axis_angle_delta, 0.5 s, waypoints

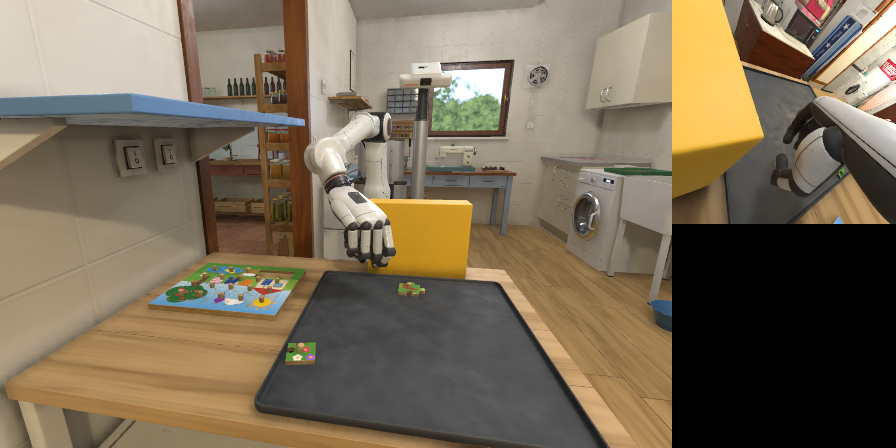R 566 16 73, 4 2 -100, 66 75 5, 10, tips 24 44 155, 25 90 157, 9 61 105, -14 57 94, -30 55 84. Base. Camera 1303 81 377, -95 -18 -26, -19 98 -1

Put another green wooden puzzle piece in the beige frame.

position: 0.0 5.6 -1.4; rotation: 0.01 0.02 1.00 33.6; gripper: 1.0; thumb: 0.0 -0.1 0.0; index: 0.0 0.0 0.0; middle: 0.0 0.0 0.0; ring: 0.0 0.0 0.0; little: 0.0 0.0 0.0
base: 0.0 0.0 0.0
